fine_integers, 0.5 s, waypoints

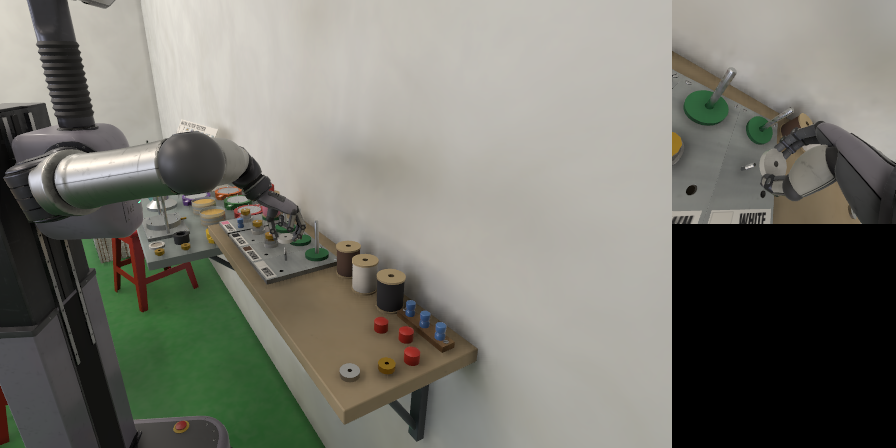R 436 35 83, 0 0 -100, 100 -8 0, 30, tips 13 17 104, 20 59 105, 5 60 105, -8 36 47. Base. Camera 491 -835 462, 7 92 -38, 100 -7 -1
43641,3513,8256,-23121,-21258,27,3015,1261,1693,10429,2005,5923,10507,544,6014,10530,-810,3563,4728,0,0,0

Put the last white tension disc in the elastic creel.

43318,4691,6620,-23104,-21244,-27,1560,1371,3195,10123,1892,5159,10330,538,5269,10276,-808,3567,4720,-13,-8,2
